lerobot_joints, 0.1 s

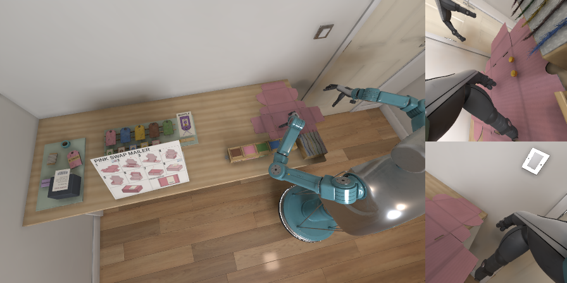R joints 98 45 -83 105 51 -59 72, 627 -135 129, 16 27 -95, 98 2 18, 96, tips 15 -12 123, 21 106 124, 4 106 125. L joints 55 33 -39 105 46 -71 -26, 600 158 28, 38 18 -91, -46 89 -2, 96, tips 16 12 123, 21 -105 124, 4 -106 125. Torso joints 209. Base. Camera 136 857 1151, 38 -15 -91, -32 -95 2
{"right_j1.pos": 98.1, "right_j2.pos": 44.7, "right_j3.pos": -83.4, "right_j4.pos": 105.3, "right_j5.pos": 51.2, "right_j6.pos": -59.4, "right_j7.pos": 72.3, "right_grip.pos": 100, "right_thumb_x.pos": 15.0, "right_thumb_y.pos": -12.0, "right_thumb_z.pos": 123.1, "right_index_x.pos": 21.2, "right_index_y.pos": 105.7, "right_index_z.pos": 124.2, "right_middle_x.pos": 4.0, "right_middle_y.pos": 106.3, "right_middle_z.pos": 125.3, "left_j1.pos": 55.2, "left_j2.pos": 33.5, "left_j3.pos": -39.3, "left_j4.pos": 104.6, "left_j5.pos": 46.1, "left_j6.pos": -70.7, "left_j7.pos": -25.7, "left_grip.pos": 100, "left_thumb_x.pos": 15.8, "left_thumb_y.pos": 12.4, "left_thumb_z.pos": 123.0, "left_index_x.pos": 21.3, "left_index_y.pos": -104.8, "left_index_z.pos": 124.4, "left_middle_x.pos": 4.1, "left_middle_y.pos": -106.2, "left_middle_z.pos": 125.3, "t1.pos": 209.3, "forward.pos": 0.0, "left.pos": 0.0, "turn_left.pos": 0.0}

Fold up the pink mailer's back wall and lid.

{"right_j1.pos": 98.2, "right_j2.pos": 44.1, "right_j3.pos": -82.2, "right_j4.pos": 99.0, "right_j5.pos": 60.6, "right_j6.pos": -58.5, "right_j7.pos": 68.2, "right_grip.pos": 100, "right_thumb_x.pos": 15.0, "right_thumb_y.pos": -12.0, "right_thumb_z.pos": 123.1, "right_index_x.pos": 21.2, "right_index_y.pos": 105.6, "right_index_z.pos": 124.3, "right_middle_x.pos": 4.0, "right_middle_y.pos": 106.3, "right_middle_z.pos": 125.3, "left_j1.pos": 53.5, "left_j2.pos": 34.8, "left_j3.pos": -38.9, "left_j4.pos": 103.9, "left_j5.pos": 46.6, "left_j6.pos": -68.6, "left_j7.pos": -27.2, "left_grip.pos": 100, "left_thumb_x.pos": 15.6, "left_thumb_y.pos": 12.0, "left_thumb_z.pos": 123.0, "left_index_x.pos": 21.0, "left_index_y.pos": -105.6, "left_index_z.pos": 124.7, "left_middle_x.pos": 4.1, "left_middle_y.pos": -106.2, "left_middle_z.pos": 125.3, "t1.pos": 209.2, "forward.pos": -0.1, "left.pos": 0.1, "turn_left.pos": 0.0}
